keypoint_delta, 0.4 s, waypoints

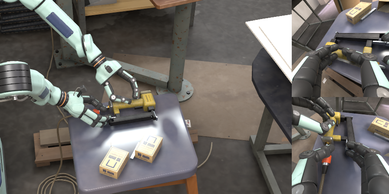R -117 1337 1336, 79 58 20, 24 0 -97, 34, tips 0 -28 177, 15 27 178, -15 30 179. L -12 1315 1412, 68 56 -47, -71 36 -61, 9, tips 0 16 175, 15 -14 177, -15 -19 177. Camera 1852, 3 68 73, 100 -4 0

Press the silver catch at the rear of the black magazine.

R477498494501499497499499510t500499501i500500500m500487497 L500517499503498504490506493t500500500i500500500m500506500
